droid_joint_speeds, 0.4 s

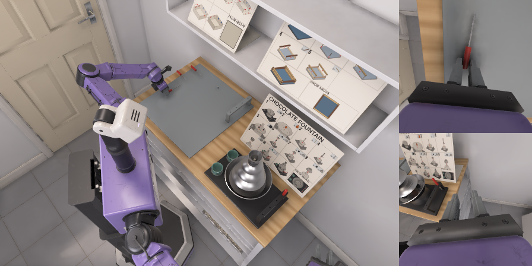R joints 111 65 64 65 136 66 -88, 660 -403 255, 55 64 -53, 76 -65 0, 31. L joints 73 128 79 114 72 57 -6, 251 621 25, 24 10 -96, 40 -92 0, 19. Torso joints 778. Base. Camera 199 -490 1325, 12 52 -85, 98 -22 0

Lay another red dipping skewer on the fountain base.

[0.00, -0.01, 0.00, 0.00, 0.00, 0.00, 0.01, 0.67, 0.00, -0.02, 0.00, -0.03, 0.02, 0.00, -0.04, 1.00, 0.000, 0.000, 0.000, 0.000]
